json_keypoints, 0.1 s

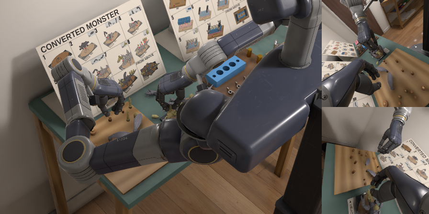R 419 -5 122, 1 0 -100, 68 74 1, 6, tips 15 35 124, 24 57 126, 6 57 125, -10 41 60, -22 40 54. L 506 161 145, 0 0 -100, 18 98 0, 11, tips 15 -34 125, 24 -60 125, 6 -60 125, -10 -40 66, -22 -39 59. Base. Camera -402 787 1345, 50 -46 -73, -66 -75 1
{"right": {"points": [417.6, -5.1, 242.3, 410.3, -14.6, 122.2, 428.2, 4.9, 122.5], "thumb": [14.6, 35.3, 124.0], "index": [23.7, 56.7, 125.5], "middle": [6.2, 57.0, 125.1], "ring": [-9.8, 41.0, 59.6], "little": [-21.6, 40.1, 54.0]}, "left": {"points": [506.9, 160.6, 265.4, 509.3, 176.4, 145.4, 503.6, 145.5, 145.3], "thumb": [15.5, -33.5, 124.8], "index": [23.6, -60.0, 125.0], "middle": [6.3, -59.9, 124.7], "ring": [-10.1, -40.3, 66.0], "little": [-21.6, -38.7, 59.4]}, "base": [0.0, 0.0, 0.000]}

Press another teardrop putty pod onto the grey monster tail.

{"right": {"points": [431.0, -69.3, 240.9, 423.7, -76.0, 120.9, 439.8, -64.1, 120.9], "thumb": [15.5, 41.9, 121.8], "index": [22.9, 53.2, 124.3], "middle": [6.2, 55.0, 124.2], "ring": [-9.9, 41.1, 59.3], "little": [-21.3, 40.1, 54.1]}, "left": {"points": [507.1, 160.5, 265.2, 509.5, 176.3, 145.2, 503.7, 145.4, 145.2], "thumb": [15.3, -33.6, 124.8], "index": [23.9, -59.5, 125.0], "ring": [-10.2, -40.4, 66.0], "little": [-21.3, -38.6, 59.3]}, "base": [0.0, -0.1, 0.000]}
